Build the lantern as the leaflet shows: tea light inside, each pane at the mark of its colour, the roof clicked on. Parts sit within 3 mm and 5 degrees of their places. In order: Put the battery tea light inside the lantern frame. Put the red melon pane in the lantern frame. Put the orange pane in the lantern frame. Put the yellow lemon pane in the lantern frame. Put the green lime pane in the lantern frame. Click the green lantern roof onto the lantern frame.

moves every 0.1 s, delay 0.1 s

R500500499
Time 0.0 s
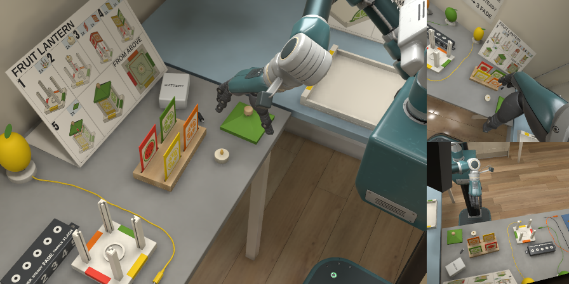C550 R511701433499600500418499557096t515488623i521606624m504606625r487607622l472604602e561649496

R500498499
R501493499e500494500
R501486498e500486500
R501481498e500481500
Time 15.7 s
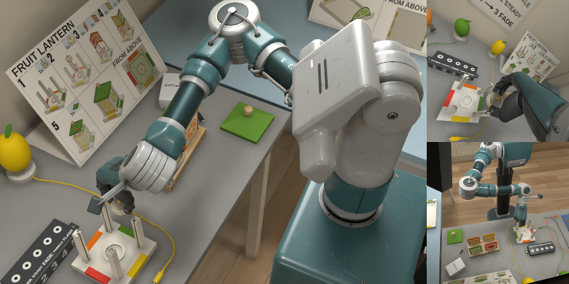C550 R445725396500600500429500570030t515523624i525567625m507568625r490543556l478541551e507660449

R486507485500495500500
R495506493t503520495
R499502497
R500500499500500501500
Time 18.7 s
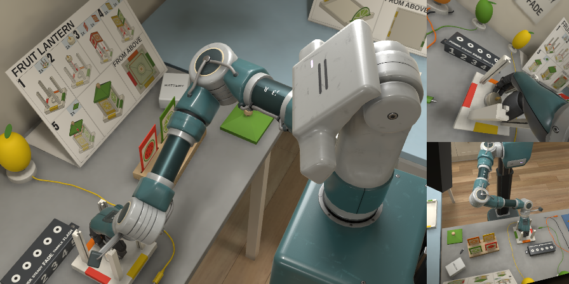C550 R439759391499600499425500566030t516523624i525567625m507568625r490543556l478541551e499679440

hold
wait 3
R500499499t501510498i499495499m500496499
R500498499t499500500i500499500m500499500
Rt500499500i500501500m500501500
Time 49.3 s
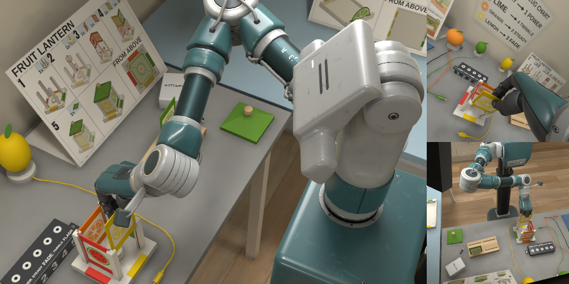C550 R448718386489599500416490553000t515538624i524552626m506553625r490541561l478540555e504647445

R501532499
R501534499
R501531498
R501526498
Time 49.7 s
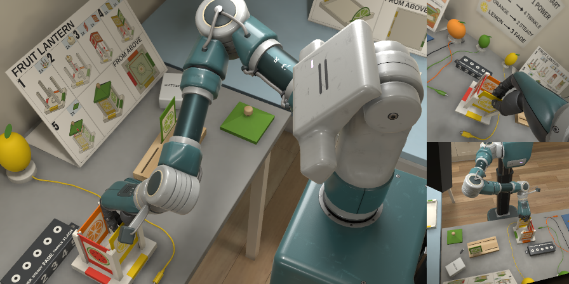C550 R448732386489599501416490553000t515538624i524552626m506553625r490541561l478540555e501656444

R501519499
R501513499t501503499i500499499
R500508499t500501500i500499500m500499500
R500504498t500499500i500501500m500501500
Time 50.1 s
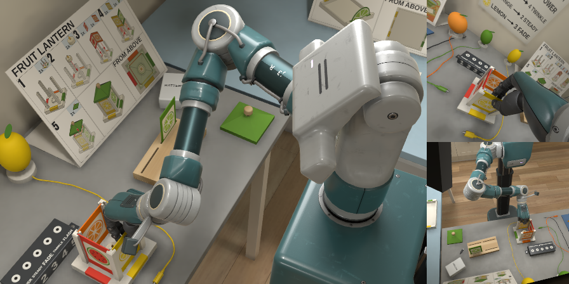C550 R448738386489599500416490553000t515538624i524552626m506553625r490541561l478540555e500660444

Rt500499500i500501500m500502500
R501500499t500498500i500502500m500502500
Rt500497500i500503500m500503500
Rt500495500i500507500m500506500r500500501l500500501
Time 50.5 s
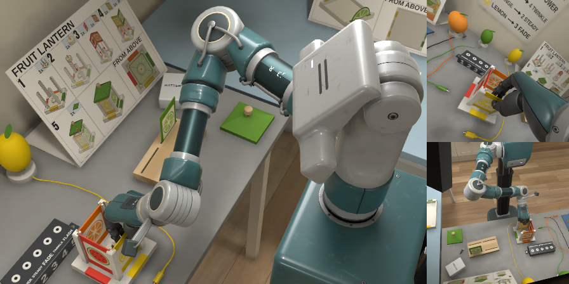C550 R448739386489599501416490553004t515536624i524554626m506555625r490541561l478540555e500660444

Rt500497500i500507500r500500502l500500502
hold
R500497499r500500502l500500502
R500487499r500500502
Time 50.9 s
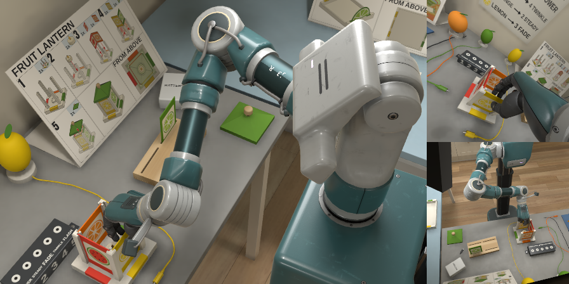C550 R448739386489599501416490553013t515533624i524561626m506560625r490541563l478540557e500660444

R502480504r500500502
R505481521500499499500r500500502
R507487538l501499501
R510493548500498499500r500499501
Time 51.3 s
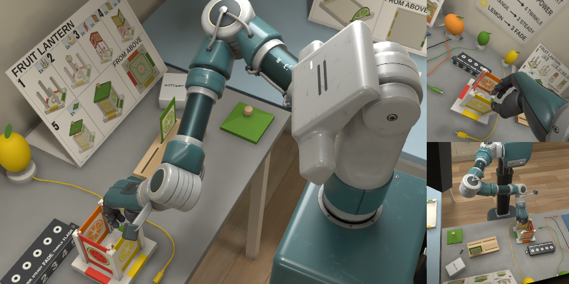C550 R450731395490599500416491553013t515533624i524561626m506561625r490541565l478540559e510654450

R511498551500497498500
R510499552500497498500e555492522
R510499552500498498500e555495518
R510499552500498498500e555505514
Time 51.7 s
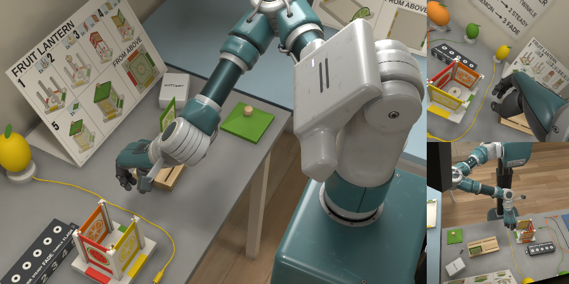C550 R454731418492600500413493549013t515533624i524561626m506561625r490540566l479539559e533651460

R510500552500498499500
R510500553500498499500e548509506
R510499553500497499500e545509503
R510500553501497499500
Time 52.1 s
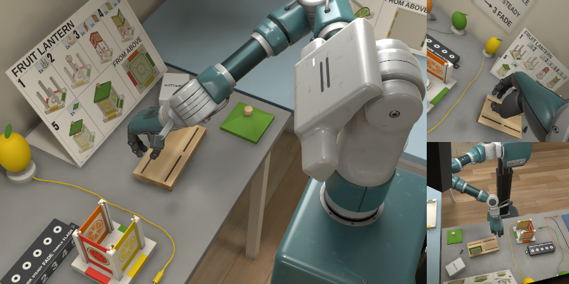C550 R458731441495600499411496546013t515533624i524561626m506561625r490540566l479539559e554655463

R510500553501498499500
R510499552501498498500
R510500552501498498500
R510502549500498499500
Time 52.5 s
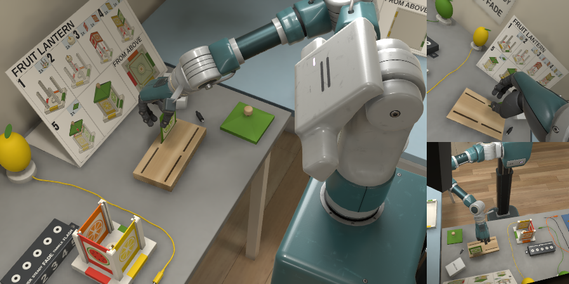C550 R462731465497600500410498543013t515533624i524561626m506561625r490540566l479539559e564656463

R509505543500498499500
R506507529
R503508515
R502505505
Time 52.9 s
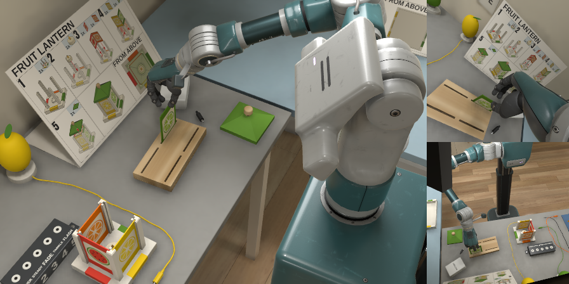C550 R465734479498600500409499541013t515533624i524561626m506561625r490540566l479539559e566656463

R501501500501500500500
hold
hold
hold
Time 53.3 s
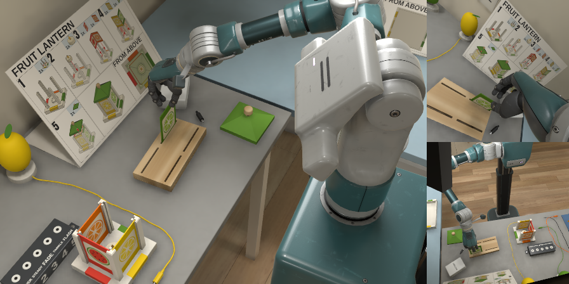C550 R465734479498600500409498541013t515533624i524561626m506561625r490540566l479539559e566657463

R501507499
R501513499501499499500
R501515499
R501512499t500502500i499495499m500497500
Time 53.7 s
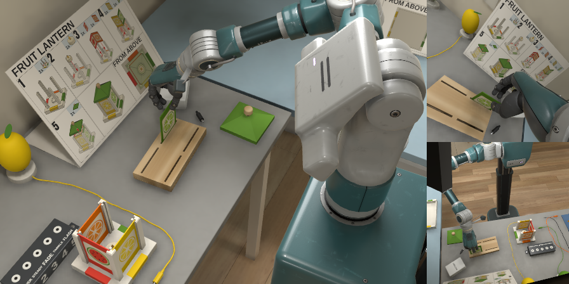C550 R465738479499600501409499541013t515533624i524561626m506561625r490540566l479539559e565657463

R501508499t500504500i499493499m500495500
R501504498t500504500i500494500m500495500
R501501498t500504500i500496500m500495500
Rt500504500i500495500m500495500
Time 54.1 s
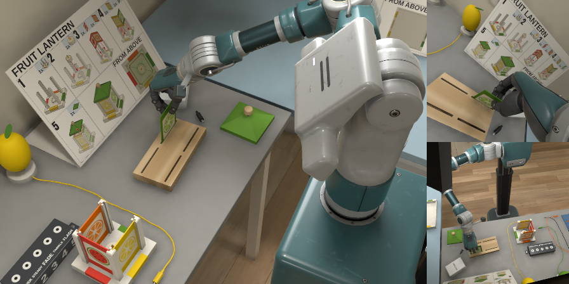C550 R465742479499600501409499541004t515536624i524555626m506556625r490540566l479539559e563658463

Rt500504500m500495500
Rt500501500i500499500m500499500
Rt501504499i499498499m500499499r500501498l500500499
Rt501504498r500500497l500500498
R500498498t501506499i499496499m500497499r500500497l500500497
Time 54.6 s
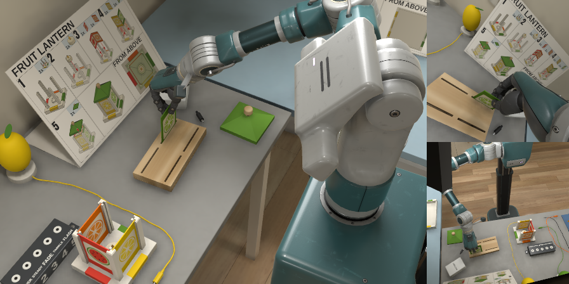C550 R465742479499600501409499541000t515538624i524552626m507553625r490540564l478539558e563658463

R500490498t500505499r500500497
R500479498
R501468499
R500460499r500501499l501501499
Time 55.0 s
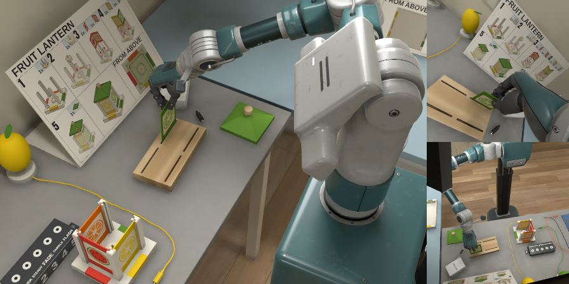C550 R465734480499600501409499541000t515538625i524551626m507552626r490540562l478539556e566657463

R500452498
R499447495500502500500
R496448485500508500500
R493455473500515500500
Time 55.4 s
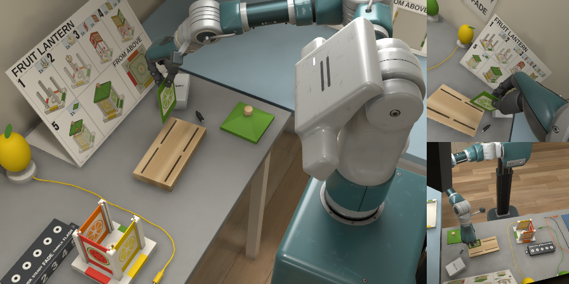C550 R465715478499600501410498543000t515538625i524551626m507552626r490541561l479540555e570655462

R489469459500523500500
R486482450501529500500e464481502
R485492445502532500500e451478501
R485497444502534501500e439479497
